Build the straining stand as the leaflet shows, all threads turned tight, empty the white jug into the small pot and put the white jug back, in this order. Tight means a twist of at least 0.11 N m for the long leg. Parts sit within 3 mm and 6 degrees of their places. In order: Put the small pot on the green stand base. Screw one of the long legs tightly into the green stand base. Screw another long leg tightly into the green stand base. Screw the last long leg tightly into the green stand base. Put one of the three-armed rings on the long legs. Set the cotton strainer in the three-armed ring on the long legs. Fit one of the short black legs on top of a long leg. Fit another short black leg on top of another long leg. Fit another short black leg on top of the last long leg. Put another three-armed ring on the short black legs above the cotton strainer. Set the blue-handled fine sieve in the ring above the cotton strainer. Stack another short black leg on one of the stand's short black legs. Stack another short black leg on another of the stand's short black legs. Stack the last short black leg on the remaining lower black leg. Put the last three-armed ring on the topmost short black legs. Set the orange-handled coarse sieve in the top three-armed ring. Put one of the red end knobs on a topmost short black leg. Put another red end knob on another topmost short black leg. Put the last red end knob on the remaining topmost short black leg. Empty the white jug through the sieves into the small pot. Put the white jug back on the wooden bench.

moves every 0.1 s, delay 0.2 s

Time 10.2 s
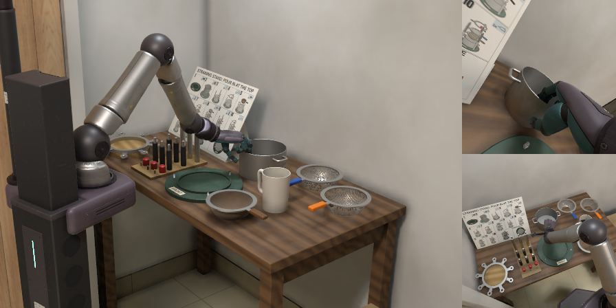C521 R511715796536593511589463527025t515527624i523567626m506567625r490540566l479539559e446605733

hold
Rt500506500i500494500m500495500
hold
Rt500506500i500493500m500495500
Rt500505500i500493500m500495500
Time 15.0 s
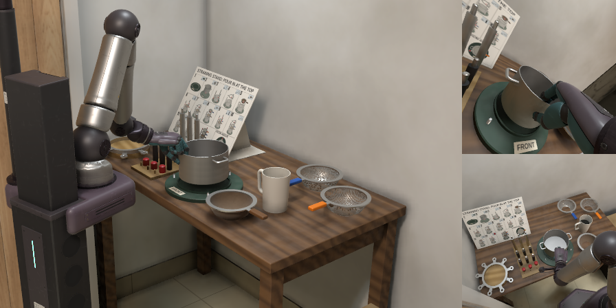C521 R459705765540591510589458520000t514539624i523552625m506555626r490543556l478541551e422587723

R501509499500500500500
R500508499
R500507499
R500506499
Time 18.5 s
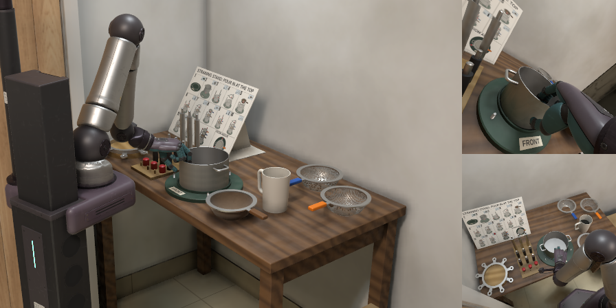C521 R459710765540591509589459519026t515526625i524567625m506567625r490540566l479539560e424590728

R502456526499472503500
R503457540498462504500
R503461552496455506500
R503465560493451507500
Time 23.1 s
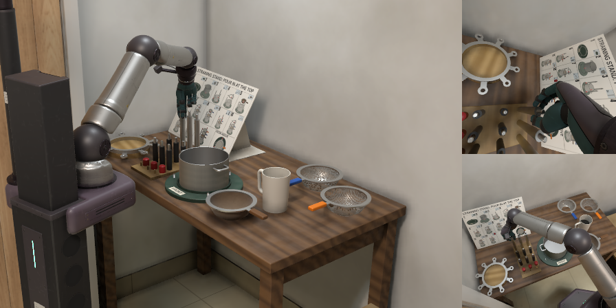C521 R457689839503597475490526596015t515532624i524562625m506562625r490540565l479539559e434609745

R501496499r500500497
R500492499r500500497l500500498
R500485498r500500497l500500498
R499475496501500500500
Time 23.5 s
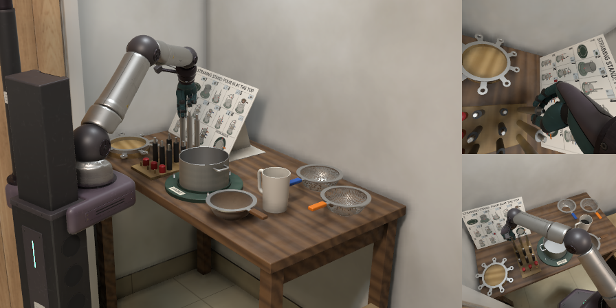C521 R457689839503597475490526596014t515533624i524562626m506562625r490540561l479539555e434609745

R498465493502500500500r500501498l500501498
R496454489503500500500t501511497m499494497
R494446485503499500500r499501498
R492439479504496501500l500501499
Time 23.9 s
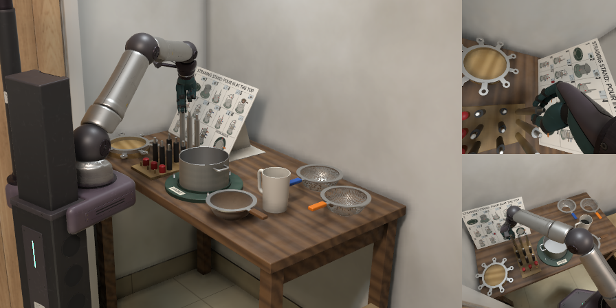C521 R457682838503597475490525596013t515533624i524562626m506562625r491540558l479540553e433606743

R490435473505493501500m500495498r500501499
R488434465506490502500
R487436459506487502500
R487439453506484502500i499493498r499501499l500501499
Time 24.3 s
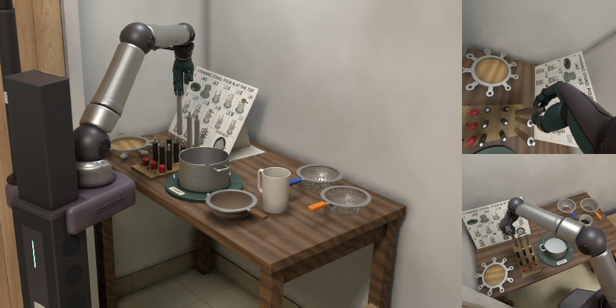C521 R454663833503598480487520597013t515534624i524562626m506561625r490541557l478541552e431596733

R488443449505481502500
R489448444505479502500
R492452440504477502500
R495459436504477502500
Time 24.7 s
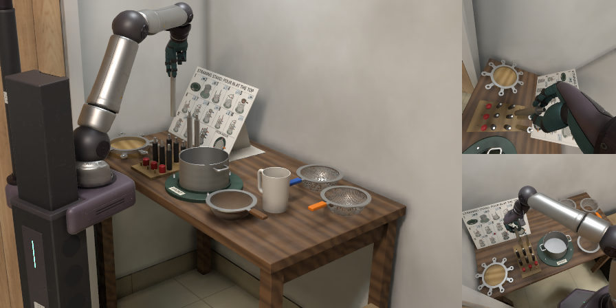C521 R450643819504599488470513595013t515534624i525562626m506561625r490542556l478542551e428585717

R499465433503477502500
R504474430502477503500
R510483429501477503500
R517494430501477502500
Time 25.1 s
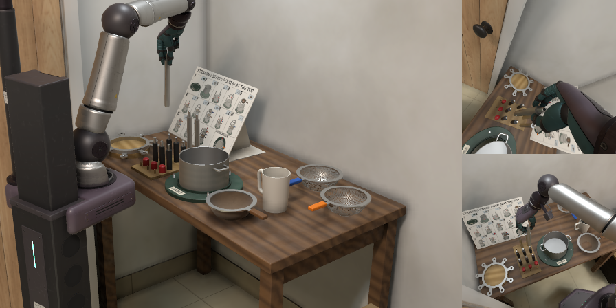C521 R448628798505600494446507584013t515534624i525562626m506561625r490542556l478542551e424579701

R523505432500477502500
R528516436500477501500
R532526440499478501500
R535536447499478500500
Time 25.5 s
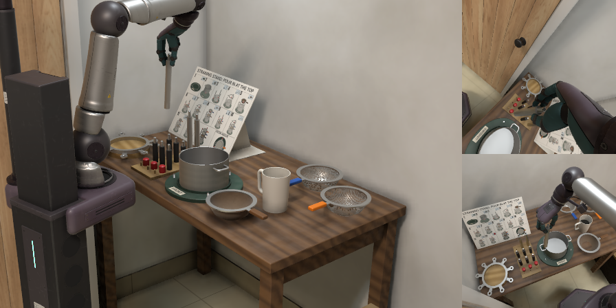C521 R452625775505600497426505567013t515534624i525562626m506561625r490542556l478542551e419576691

R538544453499477500500
R538551460499477499500
R537556466499477499500
R534561472499478498500
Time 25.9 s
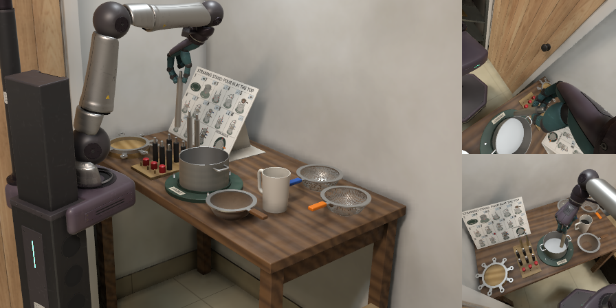C521 R463636757505600498411505546013t515534624i525562626m506561625r490542556l478542551e422577690

R531564477499480497500
R527564482499482496500
R522561487499485496500
R516555490499489496500
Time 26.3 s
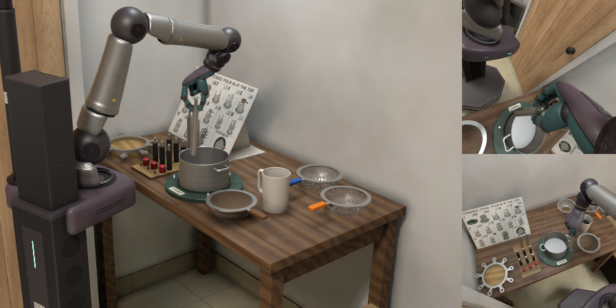C521 R475656747507600499403507521013t515534624i525562626m506561625r490542556l478542551e433580692

R511547493499492496500
R507536496500495497500
R504524497
R501514499
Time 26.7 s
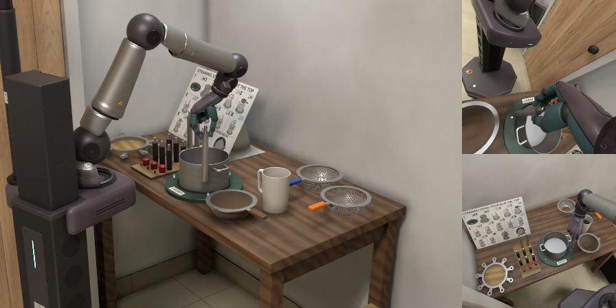C521 R482676743511599499401511507013t515534624i525562626m506561625r490542556l478542551e443585695

R500506499500500499500
Rt502509497i498493497r500501500
hold
R499499499
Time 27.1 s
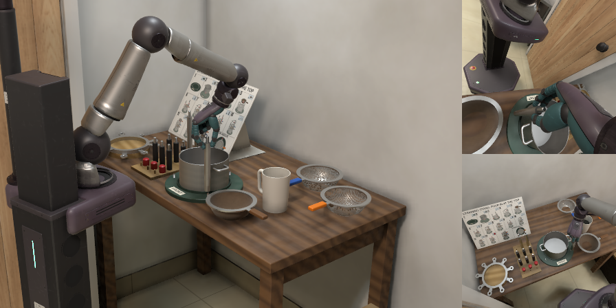C521 R483683743513599500401513504013t515534624i525562626m506561625r490542556l478542551e445586696

hold
hold
hold
hold
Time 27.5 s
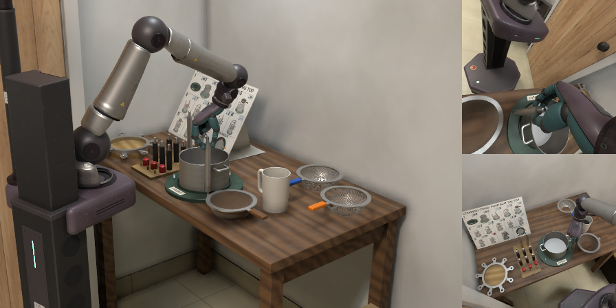C521 R483683743514599500401514504013t515533624i524561625m506561625r490543556l478542551e445586696

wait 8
R499500500
R499500500501500500500
R499500499502500500500t500509497
R500500499
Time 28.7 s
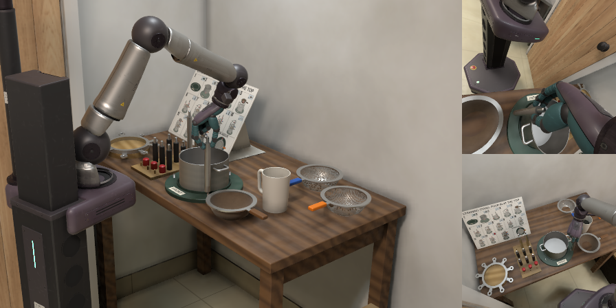C521 R483683743514599500401514505013t515533624i524561625m506561625r490543556l478542551e445586696

R500500499502500500500
R500501499502500500500
R500501499502500500500
R500500499502500499500
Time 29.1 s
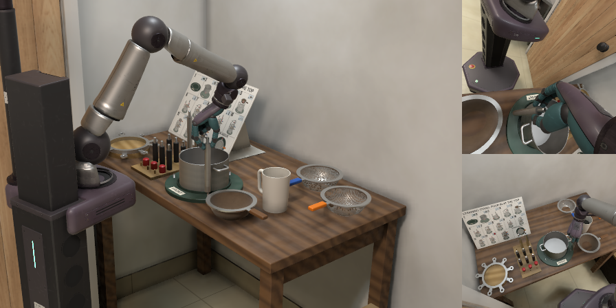C521 R483683743513599501401513505013t515533624i524561625m506561625r490543556l478542551e445586695

hold
hold
hold
hold
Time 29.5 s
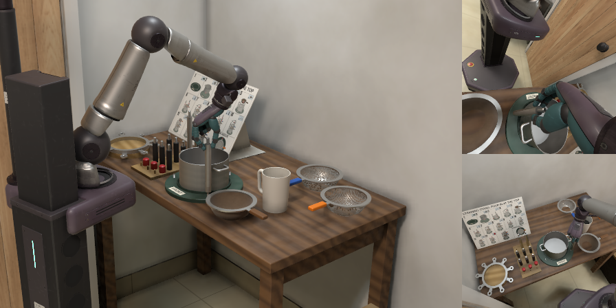C521 R484684743514599504401514505013t515533624i524561625m506561625r490543556l478542551e445586695

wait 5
R499500499
hold
R499501500t502509498
R499501500
R498501500
R498501500
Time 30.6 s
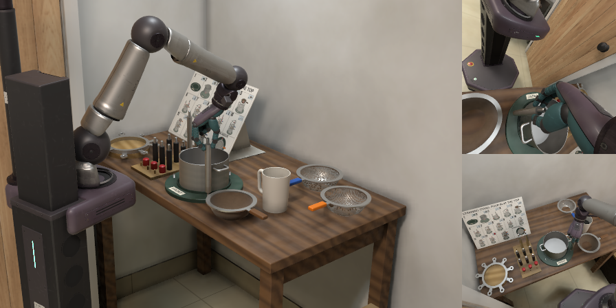C521 R483684743514599504401514505013t515533624i524561625m506561625r490543556l478542551e445586695

R498501500
R499502500
R500504500
R500506499
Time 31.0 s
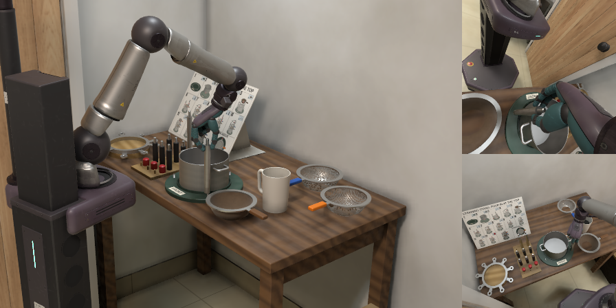C521 R483685743514599504401514505013t515533624i524561625m506561625r490543556l478542551e445586695

R501506498501500501500
R501508496502500501500
R502508497
R501507497
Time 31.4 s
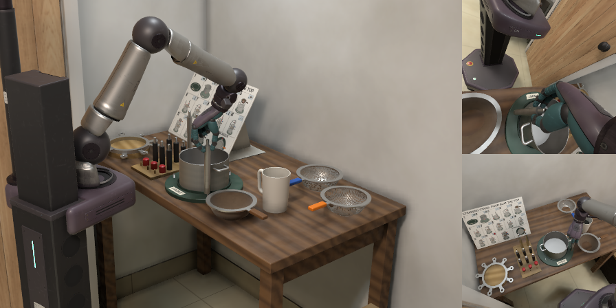C521 R483686743514599504401513505012t516533624i524560624m506560624r490543556l478542551e446587695

Rt500511497i499496499
hold
hold
R500502499
R500501499
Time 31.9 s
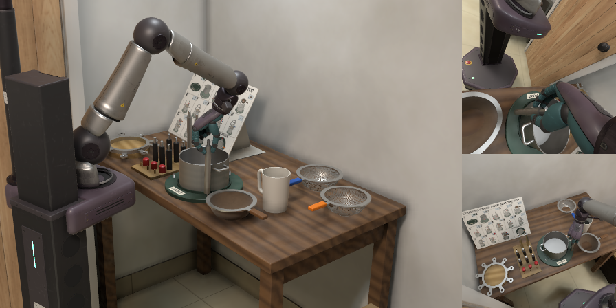C521 R483687743513599506401513505012t516533624i524559624m506560624r490543556l478542551e447587694

R500499499
R500498499t499511497m501496499
R500496499
R500495499
R499494499500500500500
R499495499
R499496499
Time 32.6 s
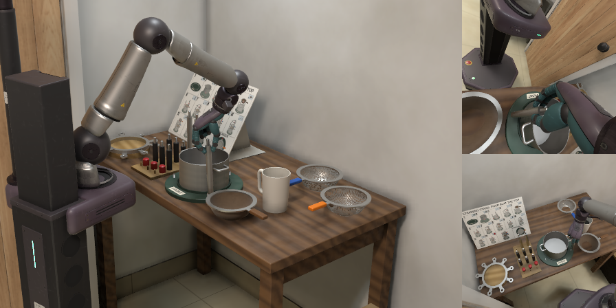C521 R484686743513599505401513505012t515533624i524560624m507561625r490543556l478542551e446587694

hold
hold
hold
hold
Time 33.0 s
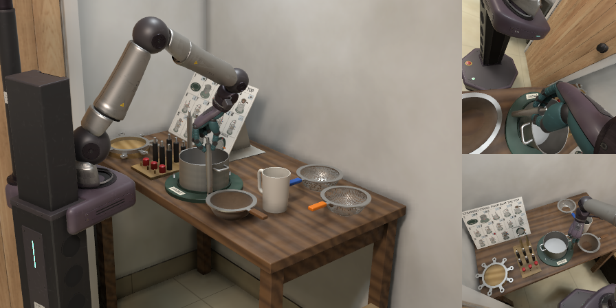C521 R484685743513599505401513505012t515533624i524560624m507561625r490543556l478542551e446587694

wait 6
R500499499501500501500t501510497i499496499m500494497
R500500499502500502500e501501502
R500500498502500502500
R499500498502500502500
R499499499502500502500
hold
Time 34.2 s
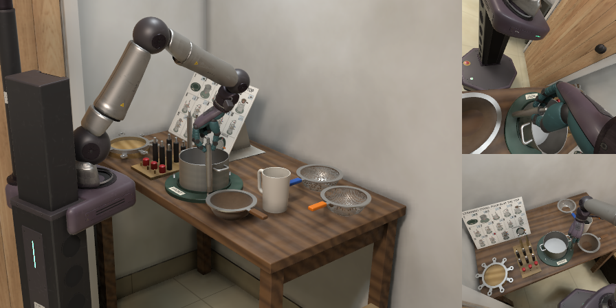C521 R484685743512599507401511505012t515533624i524560625m507561625r490543556l478542551e446587694

R500499499501500501500
R500499499501500501500
hold
R499499499
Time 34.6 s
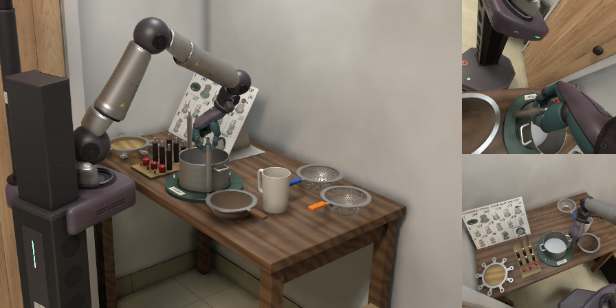C521 R484685743510599509401509506012t515533624i524560625m507561625r490543556l478542551e446587694

hold
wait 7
R499500498
hold
R499501498
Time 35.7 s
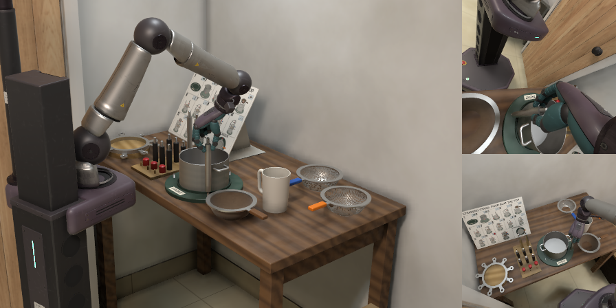C521 R483685743509599509401508506012t515533624i524560625m507561625r490543556l478542551e447587694

R500501498
R500501498
R499501498
R499501498
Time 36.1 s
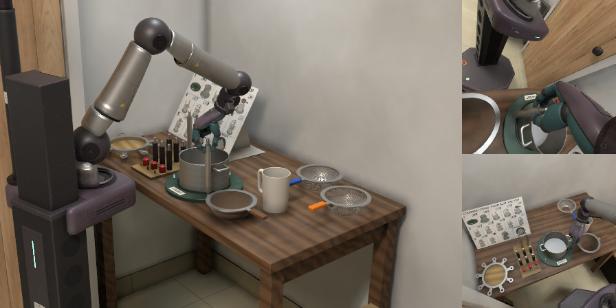C521 R483686742509599509401508506012t515533624i524560625m507561625r490543556l478542551e447587694

R499502498
R499504499
R499505499
R500506501499500500500
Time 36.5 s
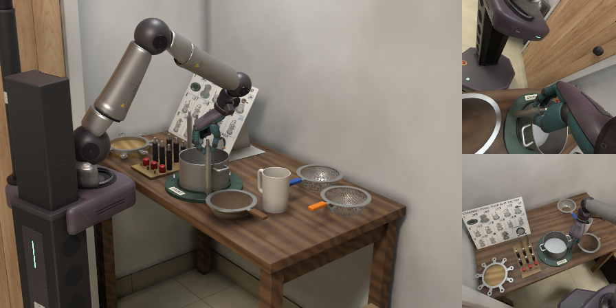C521 R483687742509599509401508506012t515533624i524560625m507561625r490543556l478542551e447587694

R500505502498499500500
R500505502t502510497i499497499m499493496
hold
hold
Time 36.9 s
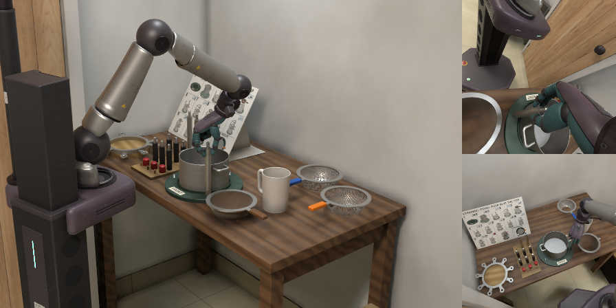C521 R483689742509599508400508505012t515533624i524560625m507561625r490543556l478542551e448588694

hold
R499501499500525500500
R498501499500550500500
R497500500500569500500
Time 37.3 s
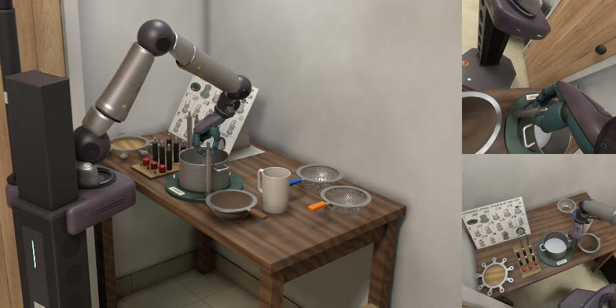C521 R483689743509599507401508506012t515533624i523560624m506561624r490543556l478542551e449589695

R498500500501575500500
R498500501501577500500
R499500501501577500500
R499500501501577500500
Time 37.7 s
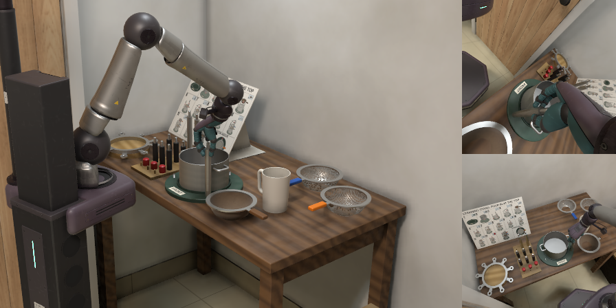C521 R483690743512599499432509572012t515533624i523560624m506561624r490543556l478542551e440583691

R499500500501575500500
R500500500501563500500
R500500500501550499500
R500501499500540499500
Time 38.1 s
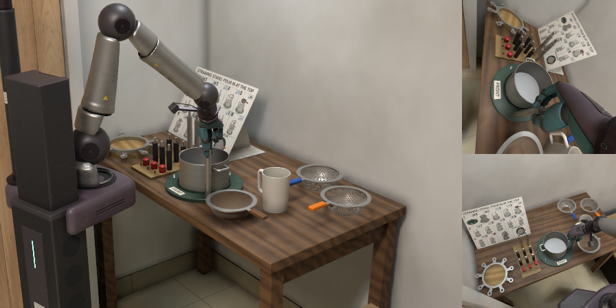C521 R483690743506599490512509599012t515533624i523560624m506562624r490543556l478542551e425577688

R500501499500536499500
R500500500500533500500
R500500500500531500500
R500501500500529500500t500509498m500493498
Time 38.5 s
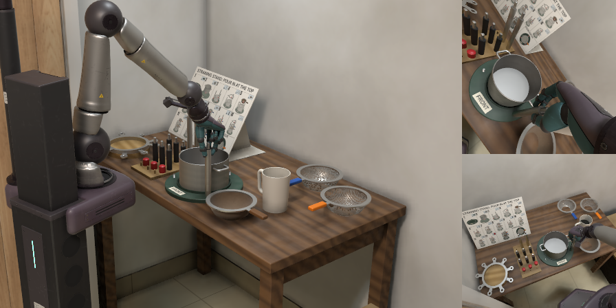C521 R483690743502599488557509582012t516534624i524560625m506562624r490543556l478542551e416575690

R500501500500528499500
R500501499500528499500
R500501499500528500500
R501501499500533500500e479506534
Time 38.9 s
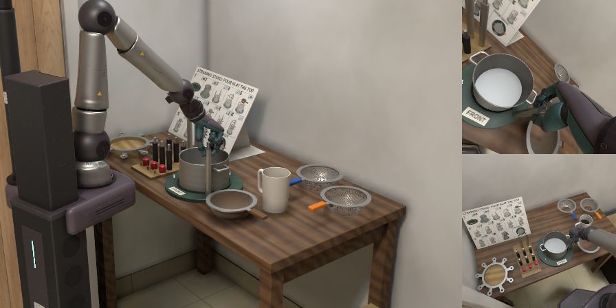C521 R483690744498599489581508558012t515534624i523560625m506562624r490543556l478542551e411575694

R501501499499539500500
R501500499499544499500
R502500499499552499500
R502500498499562500500
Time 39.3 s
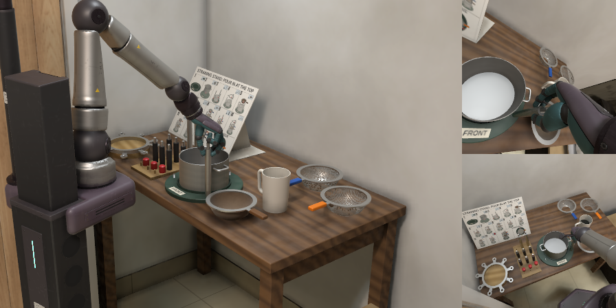C521 R483690744493599491597509523012t515534624i523560625m506562625r490543556l478542551e404577704

R502501498499571500500
R502501497499575500500
R501501497499576500500
R501501497500577500500
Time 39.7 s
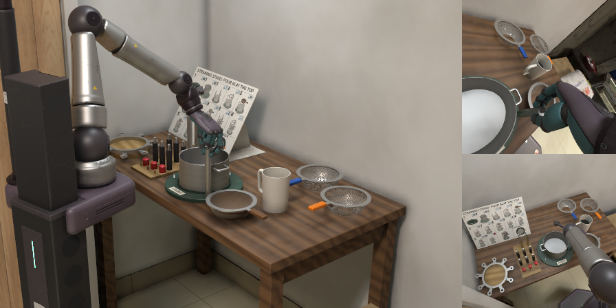C521 R484690744489599497588508453012t515533625i523560624m506561624r490543556l478542551e397584723

R500501496500577501500
R500501496500577501500t501511496i500498500
R499501497500561502500
R500501498500537502500
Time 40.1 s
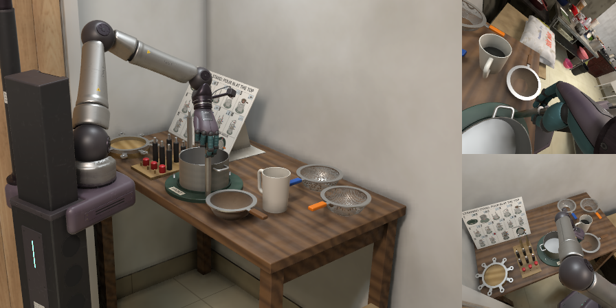C521 R484690743492599507518508402012t515533625i523560624m506561624r490543556l478542551e401598743

hold
hold
hold
hold
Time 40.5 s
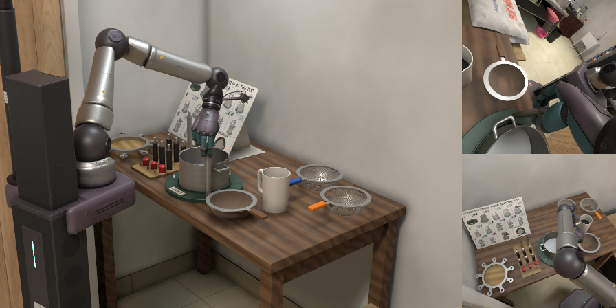C521 R484690743495599509475508403012t514533624i524559625m506561624r490543556l478542551e410605749

Rt501508498i500499500m500496498
Rt500502500m500499500
Rt500499500i500501500m500501500
Rt500497500i500504500m500503500
Rm500503500
Ri500502500
Rt500499500i500502500r500498502l500499502
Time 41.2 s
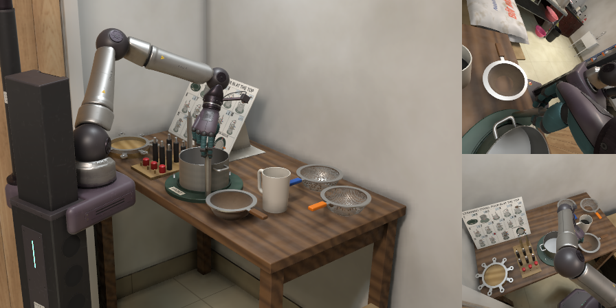C521 R484690743494599510475508404016t514531624i524561625m506563625r490543556l478542551e410605749

Rr500499504l500499503
R500499499501494500500t501499500r500497505l501498506
R500499499501473499500i500501500r500499506l501499503
R500499499502450499500l501498503
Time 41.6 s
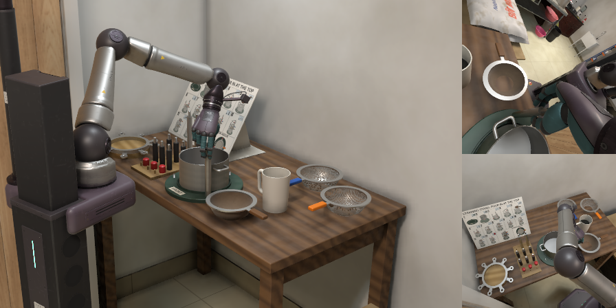C521 R484690743494599510475508403020t514529624i524564625m506565625r490541559l478541553e410605749

R499499500503433499500r500501503l501499503
R499498501503426500500r500500502
R499498501503423500500r500500502l500500502
R499499501503423500500
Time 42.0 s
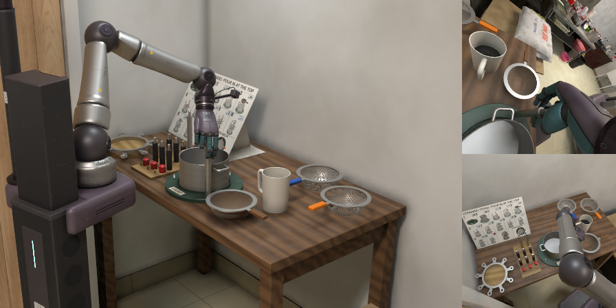C521 R484690743490599508530511405021t515529624i524565625m506565625r490541564l479539558e403598743

R498499501502423501500
R498499501502425501500
R498499501502433501500
R499498500502442501500
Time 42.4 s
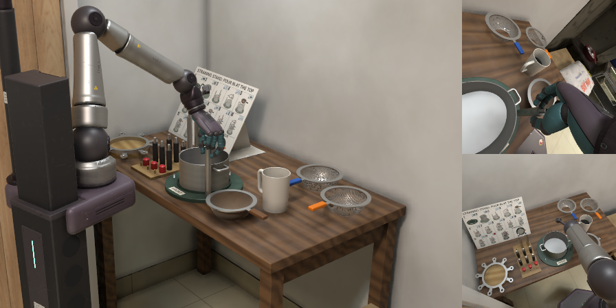C521 R483690743484599499592515464021t515529624i524565625m506565625r490540566l479539559e398585724

R499498500501449501500
R500497499501453501500
R500497499501456501500
R500497499501458501500m500501500
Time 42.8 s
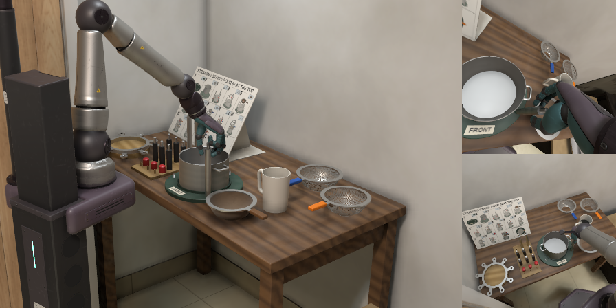C521 R483690743485598490594517531021t515529624i524565625m506565625r490540566l479539559e406577705

R500498500501458501500
R500498500500455501500
R499498500500453501500
R499498500500449501500
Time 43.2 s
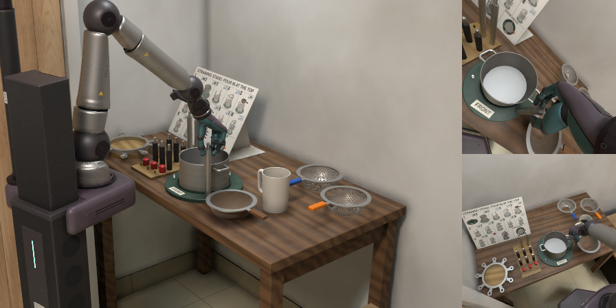C521 R483689743490598484567519571022t515529624i524565625m506566625r490540566l479539559e413576696

R498498500499441501500
R498499499498432502500
R498499499498426502500
R498499498498424501500
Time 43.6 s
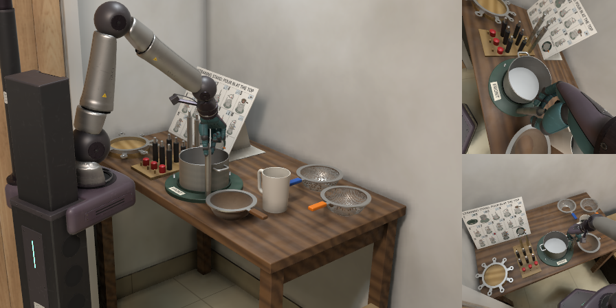C521 R483689743501598479513521597022t515529624i524565625m506566625r490540566l479539559e421577694

R498499497498423500500
R498499496497423499500
R498499496497424499500e521512515
R499499496497430499500
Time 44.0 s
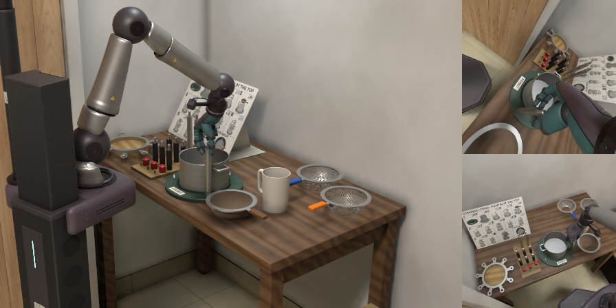C521 R483688743518597485433523571022t515529624i524565625m506566625r490540566l479539559e432580697

R499499497498451499500
hold
R499500499499491500500
hold
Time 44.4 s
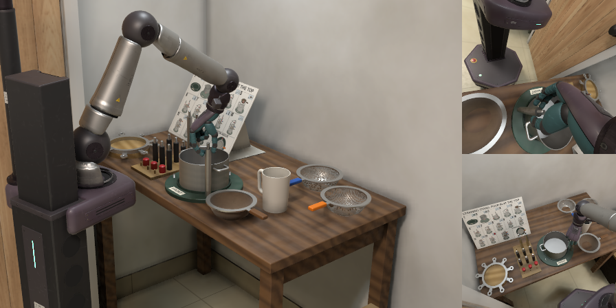C521 R483688743525597499404525509022t515529624i524565625m506566625r490540566l479539559e438584700

hold
R500499499t500501500
Rt500505500i500496500m500496500
hold
Rt500499500i500496500m500496500
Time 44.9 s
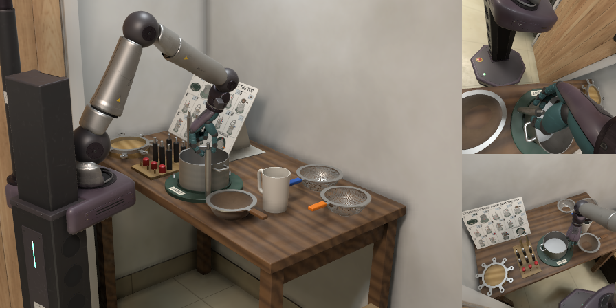C521 R483688743525597499403525504022t515529624i524565625m506566625r490540566l479539559e438584701

Ri500496500m500496500
Ri500496500m500501500
Rt500502500i499500500m500501500
Rt500507498i499499499m500498499r500500499
Rt501510498i499498499m500496499r500500497l501500497
R500500500500515500500t500505499i500498499m500497499
